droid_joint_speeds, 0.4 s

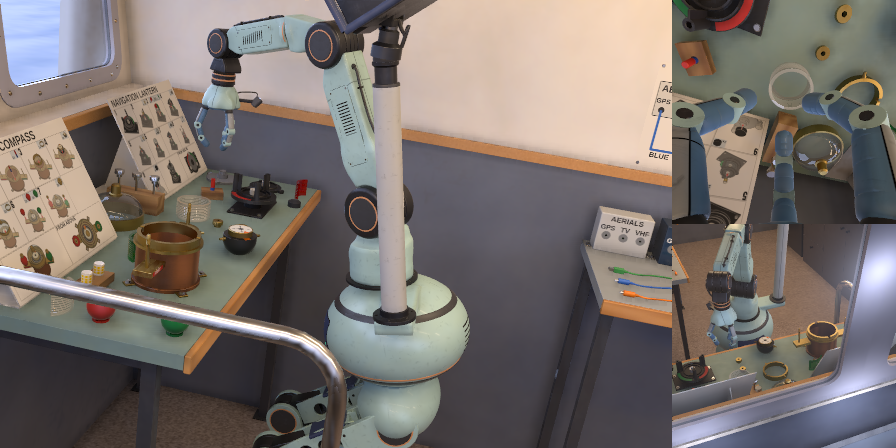R joints 30 10 86 6 74 -111, 415 -224 202, -1 1 -100, 19 98 1, 43, tips 0 -35 147, 23 13 147, -23 13 147. Torso joints 151. Base. Camera -156 1720 705, 11 -94 -32, -98 -17 14

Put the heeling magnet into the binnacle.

[0.27, 0.55, -0.43, 0.04, -0.08, -0.17, 0.91, 0.000, 0.035, -0.010, -0.045, -0.027, -0.020, 0.047, -0.028, -0.020, 0.000, 0.000, 0.000, 0.000]
